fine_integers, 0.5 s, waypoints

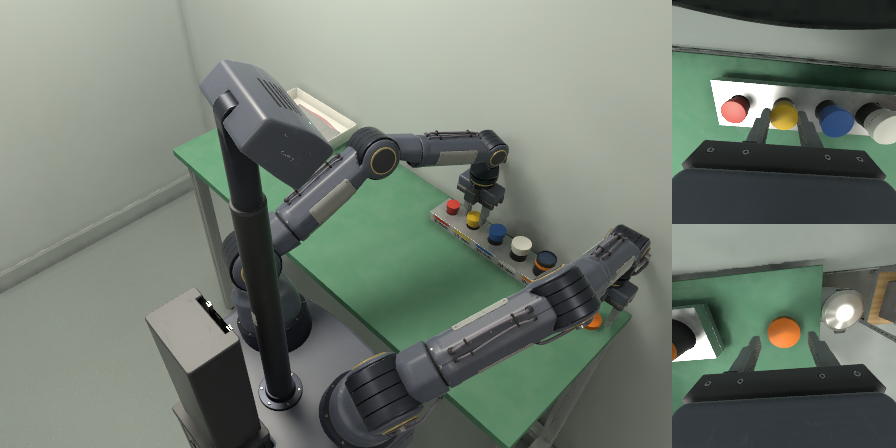R 642 -299 890, 0 0 -100, 2 -100 0, 68. L 653 67 917, 0 0 -100, 2 -100 0, 38. Base. Camera -303 -534 2002, 44 54 -72, 76 -65 -2
64161,-29881,88985,31415,246,-40,6758,65326,6670,91678,-31380,-304,-28,3810,0,0,0

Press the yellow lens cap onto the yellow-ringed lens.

64137,-29884,89022,31413,245,-35,6758,65307,6659,92011,-31384,-299,16,2845,-2,-15,-4
